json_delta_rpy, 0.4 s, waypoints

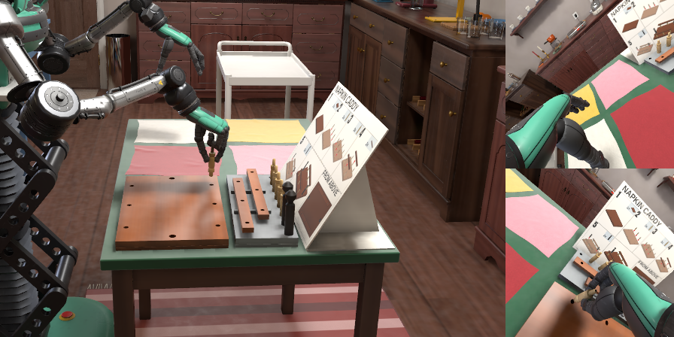R 490 -107 855, -1 -1 -100, 100 -1 -1, 3, tips 15 34 124, 16 59 126, 7 45 62, -10 43 56, -22 42 51. L 418 264 989, 1 0 -100, -100 0 -1, 96, tips 15 12 123, 21 -106 124, 4 -106 125, -13 -107 122, -28 -104 102. Base. Camera 385 -1682 1406, 12 93 -34, 99 -12 3

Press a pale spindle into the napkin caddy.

{"right": {"position": {"x": 0.8, "y": -0.4, "z": -9.5}, "rotation": {"roll": -0.2, "pitch": -0.5, "yaw": 0.5}, "grip": 0.00, "thumb": {"thumb_x": 0.2, "thumb_y": 8.8, "thumb_z": -2.3}, "index": {"index_x": 0.8, "index_y": -9.7, "index_z": -3.0}, "middle": {"middle_x": 0.0, "middle_y": 0.0, "middle_z": -0.1}, "ring": {"ring_x": -0.2, "ring_y": -0.1, "ring_z": 0.1}, "little": {"little_x": 0.4, "little_y": 0.0, "little_z": 0.0}}, "left": {"position": {"x": 0.0, "y": -0.1, "z": 0.0}, "rotation": {"roll": -0.1, "pitch": 0.0, "yaw": 0.0}}, "base": {"forward": 0.0, "left": -0.1, "turn_left": 0.0}}
